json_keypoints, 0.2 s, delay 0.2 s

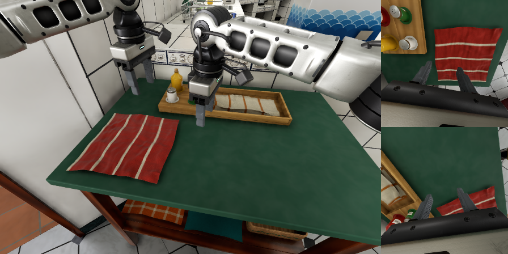R 479 75 880, 3 0 -100, -99 15 -3, 60. L 512 268 926, 5 0 -100, -99 15 -5, 60. Base. Head 15 42. Camera 121 21 1156, 72 19 -67, 26 -97 0
{"right": {"points": [475.4, 74.6, 999.7, 518.4, 68.4, 880.9, 439.1, 80.7, 878.7]}, "left": {"points": [505.5, 268.7, 1046.2, 472.3, 274.5, 924.2, 551.7, 262.4, 928.5]}, "base": [0.0, 0.0, 0.000], "head": [0.260, 0.734]}

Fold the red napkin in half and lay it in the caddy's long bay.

{"right": {"points": [473.6, 82.0, 956.1, 513.4, 76.0, 836.2, 434.2, 88.6, 836.1]}, "left": {"points": [507.1, 278.7, 966.1, 468.2, 285.6, 845.8, 547.5, 272.8, 846.3]}, "head": [0.257, 0.734]}
